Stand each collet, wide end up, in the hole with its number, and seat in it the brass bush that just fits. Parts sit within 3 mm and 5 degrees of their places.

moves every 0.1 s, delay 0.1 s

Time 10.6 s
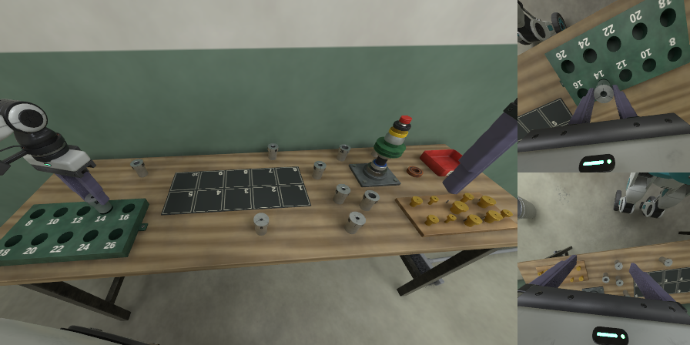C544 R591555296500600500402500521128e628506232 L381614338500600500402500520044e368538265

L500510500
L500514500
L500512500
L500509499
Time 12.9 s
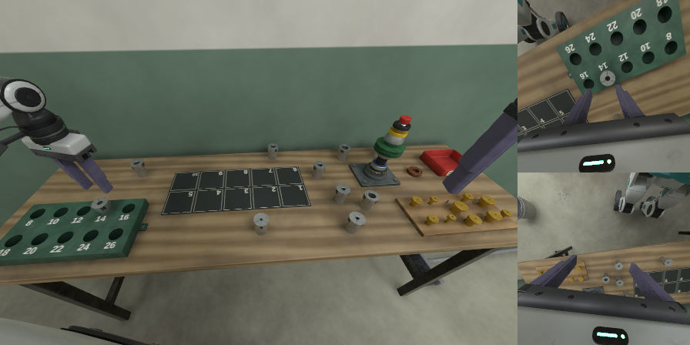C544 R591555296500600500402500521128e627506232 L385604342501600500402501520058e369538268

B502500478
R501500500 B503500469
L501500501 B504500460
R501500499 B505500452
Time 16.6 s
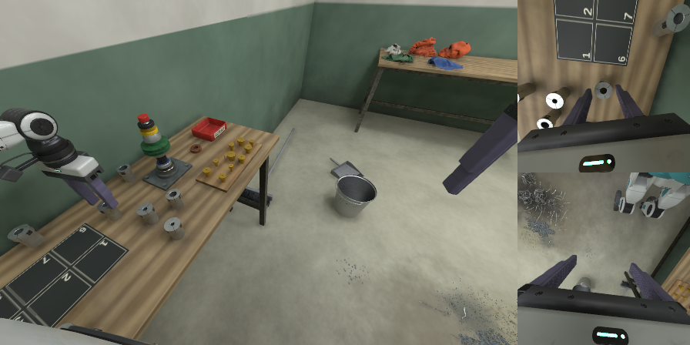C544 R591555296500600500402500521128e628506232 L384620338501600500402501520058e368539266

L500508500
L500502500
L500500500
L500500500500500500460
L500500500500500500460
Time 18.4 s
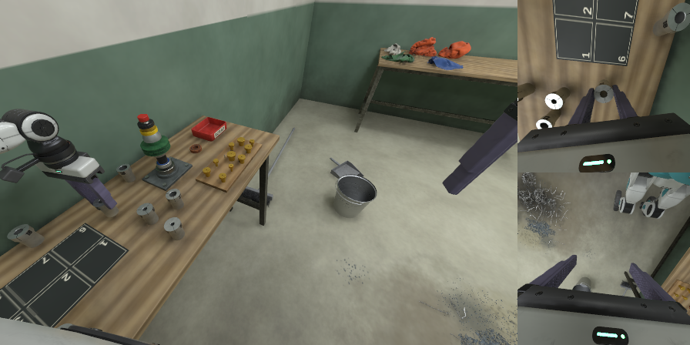C544 R591555296500600500402500521128e628506232 L384614337500600500402501520044e368538264

L490460481
L485473471
L485486472
L489494480
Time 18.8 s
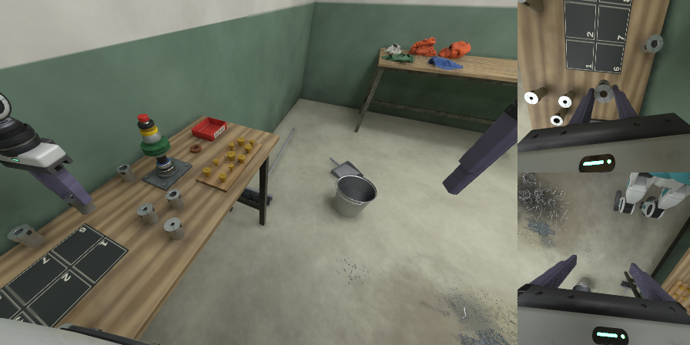C544 R591555296500600500402500521128e628506233 L378601327501600501402501520044e365535253

L495499489
hold
L501499500500500501500
hold
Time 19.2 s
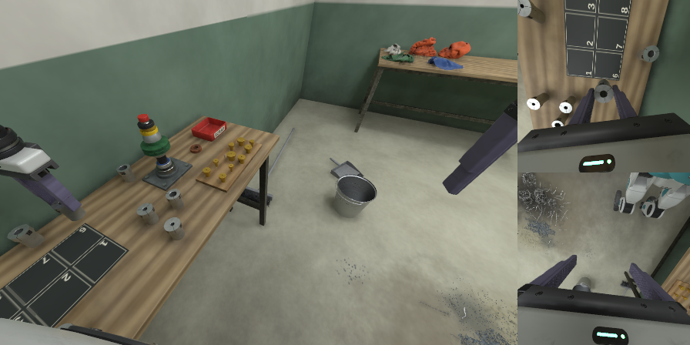C544 R591555296500600500402500521128e628506232 L377601324500600500402500520044e364534250

hold
B499500501
B493500507
B483500519
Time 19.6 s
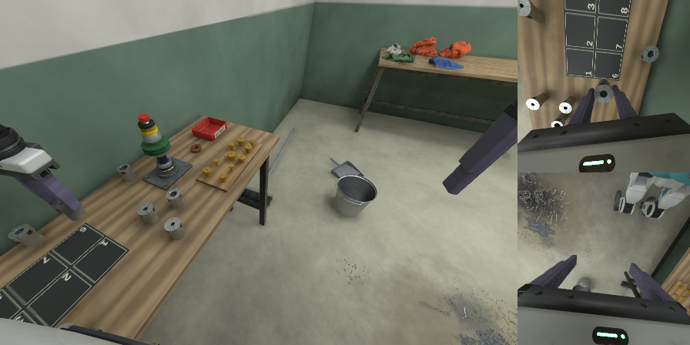C544 R591555295500600500402500521128e627506232 L377601324500600500402500520044e364534250

R499499498 L498498498 B470499533
B459498546
R499499499 L499497497 B449498556
L500497497 B443497563
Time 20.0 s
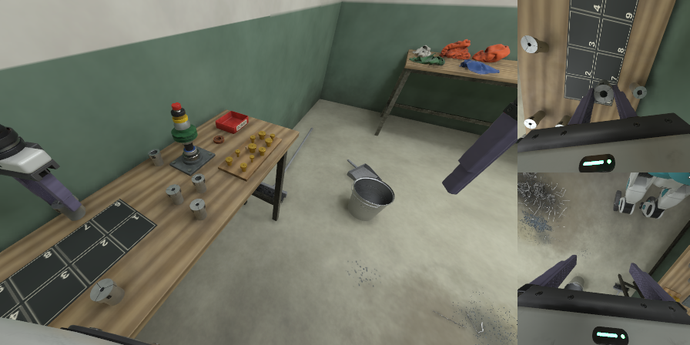C544 R591555296500600500402500521128e627506232 L377601324500600500402500520044e364534250

B439496567
L500498499 B438496568
B439496567
B443496564
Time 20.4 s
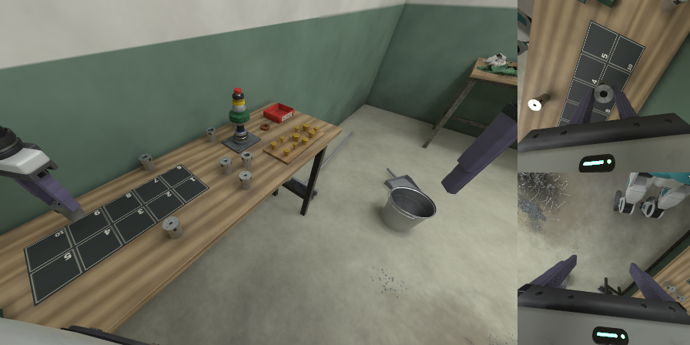C544 R591555296500600500402500521128e629506233 L377601324500600500402500520044e366534256

B449497557
B458498547
B468499536
R501501501 L502499502 B480499524
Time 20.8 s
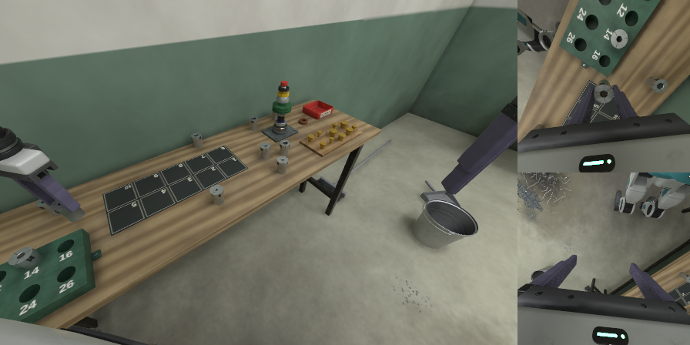C544 R591555296500600500402500521128e628506233 L377601324500600501402500520044e364534250

B492500510
R502501500 L502499503
hold
L500498500
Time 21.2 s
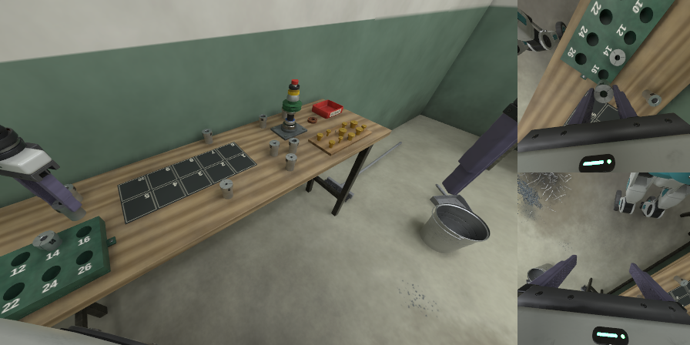C544 R591555295500600500402500521128e628506232 L377601324500600500402500520044e364534250

hold
hold
hold
hold
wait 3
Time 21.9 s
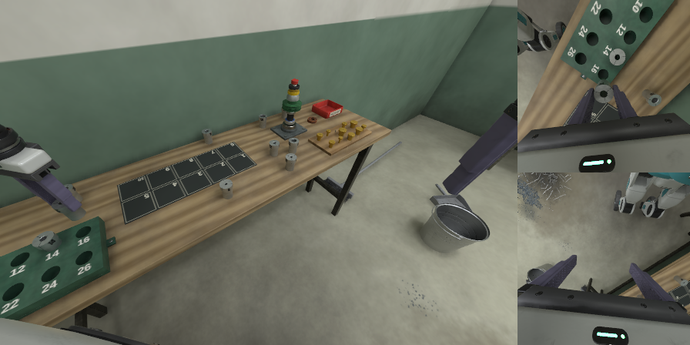C544 R591555295500600500402500521128e628506232 L377601324500600500402500520044e364534250

hold
L499507493
L497517487
L497520487
L498518491
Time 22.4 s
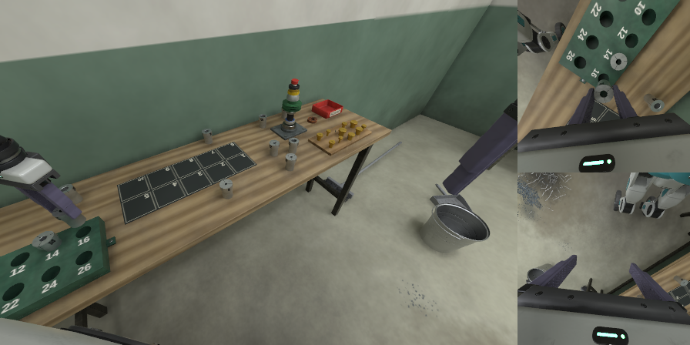C544 R591555295500600500402500521128e628506232 L376609320500600500402500520044e364534246

L499514496
L500510499
L500507500
L500506500
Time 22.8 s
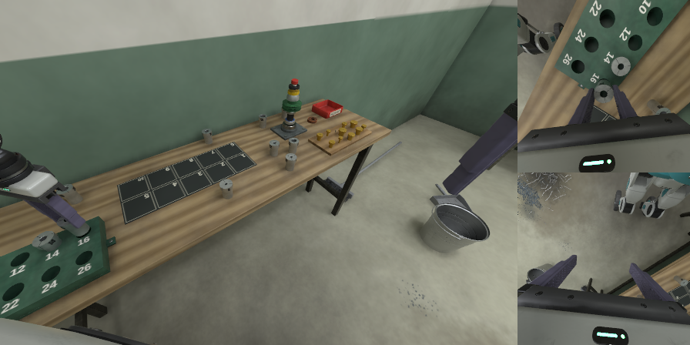C544 R591555295500600500402500521128e628506232 L376614319500600500402500520044e364533246

L501510499
L501514500
L500512500
L500509500
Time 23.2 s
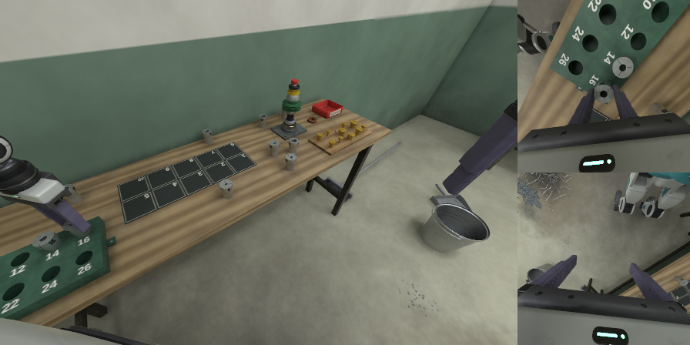C544 R591555295500600500402500521128e628506232 L376620319500600500402500520044e364534247

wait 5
L501498500
hold
hold
L501500501500500500514
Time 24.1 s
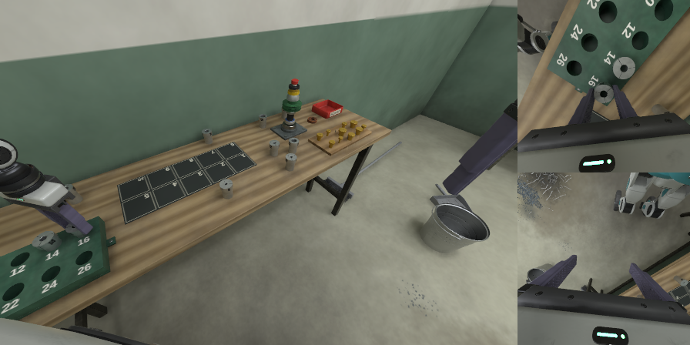C544 R591555295500600500402500521128e628506232 L376621319500600500402500520044e364534248

hold
L501499501
hold
hold
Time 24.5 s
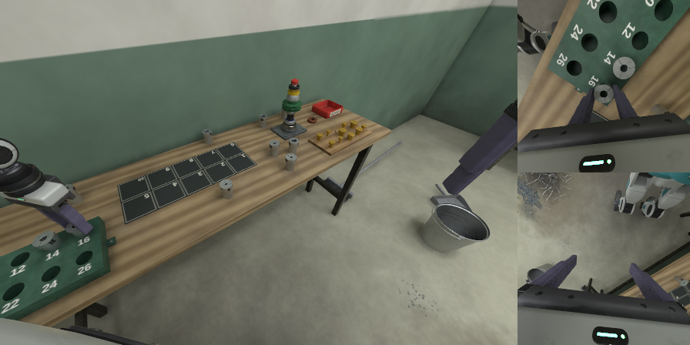C544 R591555295500600500402500521128e628506232 L376620320500600500402500520057e364534248

hold
L500495499
L500486499
L502475501
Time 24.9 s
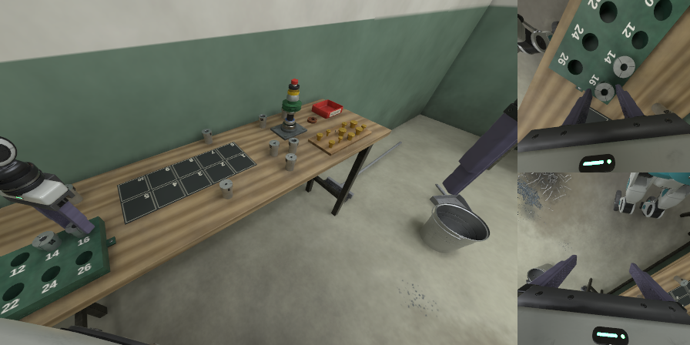C544 R591555295500600500402500521128e628506232 L376616319500600500402500520058e364534247

L506465503
L516466507
L529475513
L539485518
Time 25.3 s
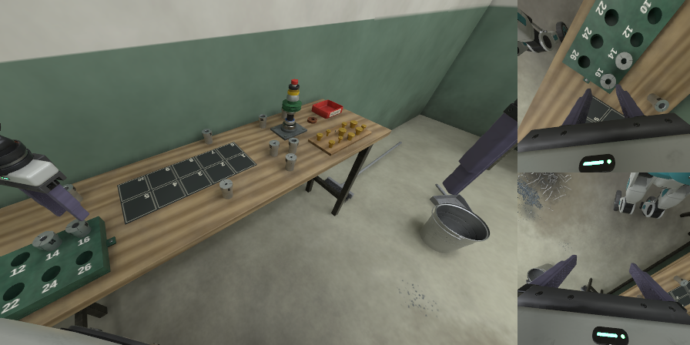C544 R591555296500600500402500521128e628506233 L383604323500600501402500520058e364534250

L544494521
L546499522
L546500521
L546500521
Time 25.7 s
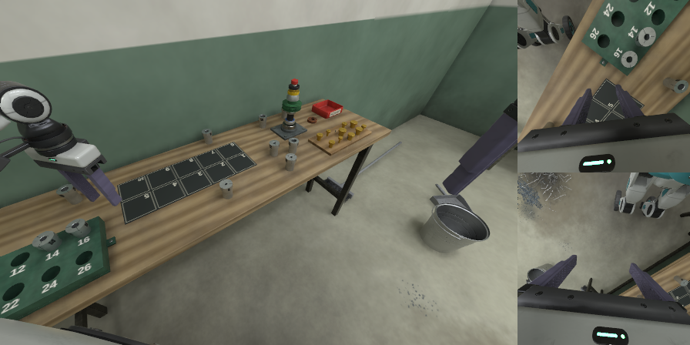C544 R591555295500600500402500521128e628506232 L404602332499600500402499520058e369538266

L546500522e517505537
L546501522
L546500521
L546500521
